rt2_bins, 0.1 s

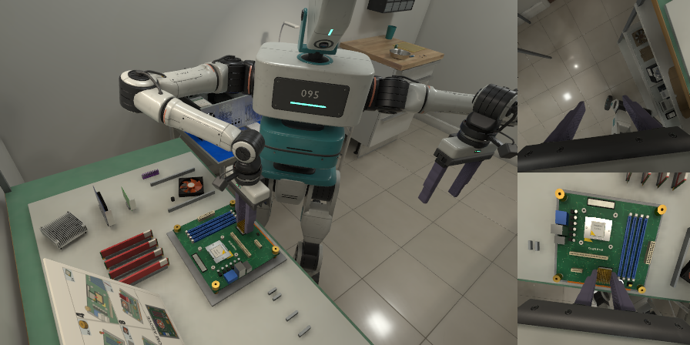R 387 -124 63, 0 1 -100, -71 -71 0, 31. L 300 368 199, 0 0 -100, 45 -89 0, 90. Base. Camera 949 -44 703, -78 -7 -63, -15 99 7

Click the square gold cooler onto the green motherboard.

0 128 128 128 127 126 129 214 128 128 128 128 128 128 77 128 128 128
